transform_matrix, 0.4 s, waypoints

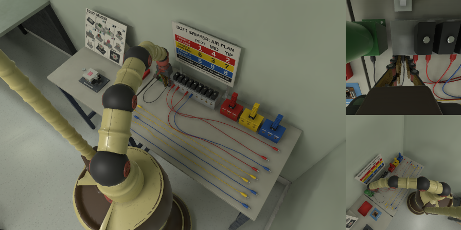R 573 537 901, 5 1 -100, 33 -94 0, 12. Base. Camera 109 -364 2135, 24 47 -85, 81 -57 -9
matrix: 0.941 0.334 0.046 0.573 0.334 -0.943 0.014 0.537 0.048 0.002 -0.999 0.901; gripper: 0.012
base: 0.000 0.000 0.000

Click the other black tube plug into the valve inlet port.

matrix: 0.942 0.334 0.045 0.572 0.334 -0.943 0.013 0.537 0.046 0.003 -0.999 0.902; gripper: 0.027
